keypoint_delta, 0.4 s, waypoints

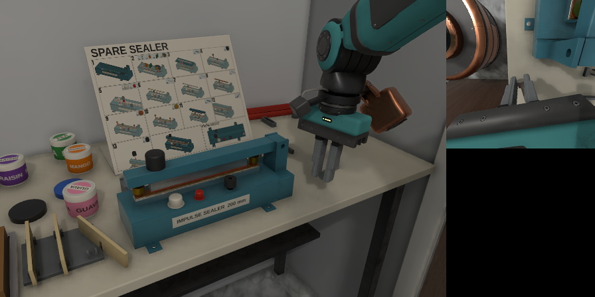R 185 326 556, -7 100 -6, -68 0 73, 15. Camera 379, 0 45 89, 100 0 0

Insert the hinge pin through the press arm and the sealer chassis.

R476454463515502538521502490
